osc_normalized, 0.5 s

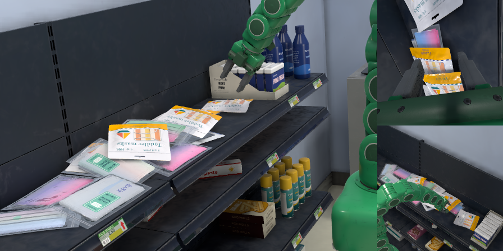R 557 -146 129, 59 -8 -80, -80 8 -60, 58. Camera -266 1478 521, 50 -82 -27, -86 -50 -10

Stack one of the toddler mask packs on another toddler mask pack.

[-0.038, 0.577, -0.008, 0.009, 0.008, 0.295, -0.23]
